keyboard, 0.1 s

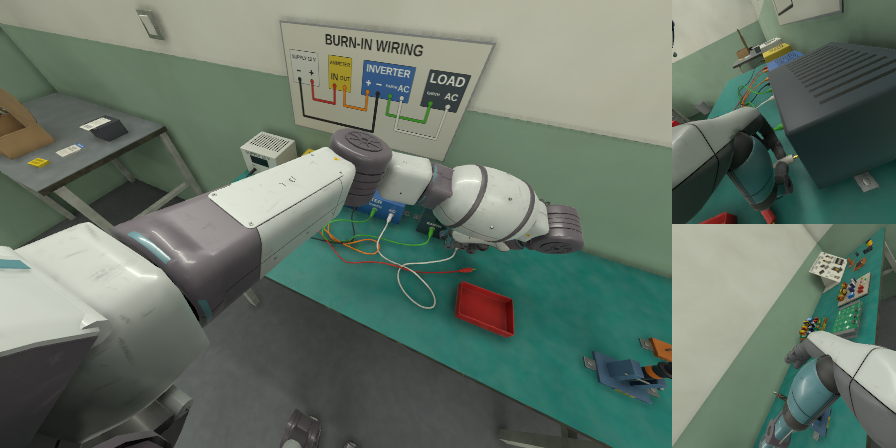R 590 320 -98, -2 19 98, 99 13 -1, 119, tips 21 -14 152, 30 130 154, 6 130 155. L 373 589 385, 6 99 15, 92 0 -38, 0, tips 24 -46 133, 27 -71 136, 9 -55 79. Base. Head 26 51. Camera 623, 0 77 63, 100 0 0

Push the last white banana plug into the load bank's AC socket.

L> d1 w1
